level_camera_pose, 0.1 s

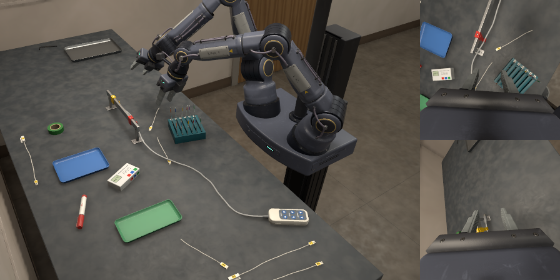R -283 816 1516, -61 70 38, 79 53 30, 50. L -147 801 1252, -37 93 9, 62 18 77, 50. Base. Camera 990, 2 62 78, 100 -3 0
R429704629439570538579553530050 L463700563463593509562518577050 B500500500

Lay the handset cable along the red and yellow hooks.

R429703629439570538579553530050 L463700563463593508562517577050
